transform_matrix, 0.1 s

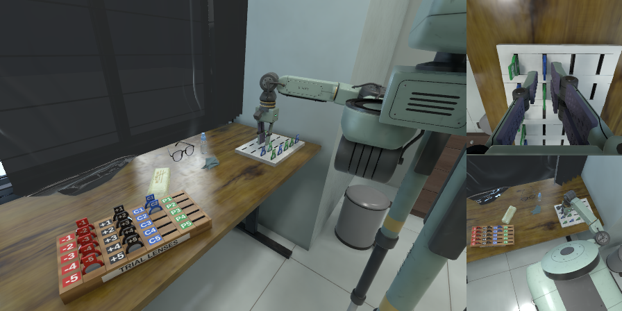R 604 -294 89, 0 0 -100, 99 -10 0, 18. Base. Camera 237 523 451, 49 -75 -44, -83 -55 2
matrix: 0.102 0.995 -0.002 0.604 0.995 -0.102 0.002 -0.294 0.002 -0.002 -1.000 0.089; gripper: 0.018
base: 0.000 0.000 0.000

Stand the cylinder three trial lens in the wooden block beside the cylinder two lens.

matrix: 0.102 0.995 -0.002 0.604 0.995 -0.102 0.001 -0.294 0.001 -0.002 -1.000 0.082
